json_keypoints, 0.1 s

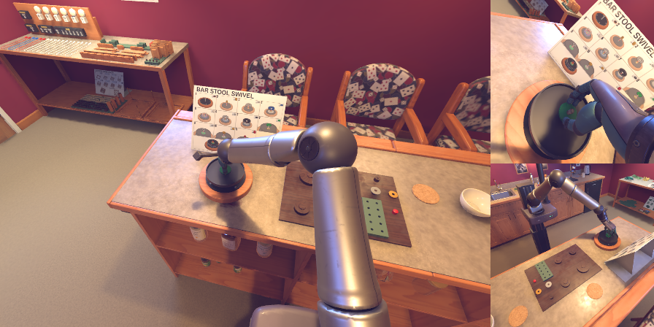R 608 391 89, 3 3 -100, 93 36 4, 30, tips 15 23 124, 23 67 125, 7 70 125, -10 43 56, -22 42 51. Base. Camera 21 173 774, 67 15 -73, 22 -98 0
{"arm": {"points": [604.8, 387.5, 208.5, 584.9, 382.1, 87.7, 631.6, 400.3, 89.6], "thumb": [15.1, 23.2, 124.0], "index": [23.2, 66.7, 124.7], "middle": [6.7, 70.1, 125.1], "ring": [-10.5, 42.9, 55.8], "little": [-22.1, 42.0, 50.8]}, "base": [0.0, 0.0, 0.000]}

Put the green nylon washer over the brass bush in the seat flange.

{"arm": {"points": [603.8, 387.1, 200.2, 591.2, 384.5, 79.6, 624.3, 397.4, 81.1], "thumb": [15.9, 32.6, 122.1], "index": [22.6, 63.3, 123.9], "middle": [6.5, 66.1, 123.7], "ring": [-10.7, 43.1, 55.6], "little": [-21.7, 42.0, 50.7]}}
